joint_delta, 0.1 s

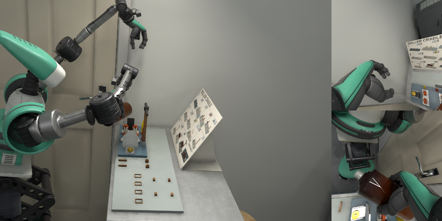R joints 128 25 -93 87 133 -91 -65, 450 -20 1040, 15 -21 -97, -63 73 -26, 73, tips 15 4 125, 20 95 127, 4 88 125, -12 90 122, -28 92 108. L joints 151 2 -95 23 86 -105 36, 591 140 1331, 0 0 -100, -93 -37 0, 37, tips 15 -21 124, 24 -73 125, 6 -73 125, -10 -40 66, -22 -39 59. Torso joints 168. Base. Camera 31 -1465 1648, 40 85 -35, 92 -39 10

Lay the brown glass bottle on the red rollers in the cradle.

R483427506394496445387485t503547490i499481502m500485498r500497500 L501502500503500499501501t501500500i500500500r500500500l500500500 B500500500
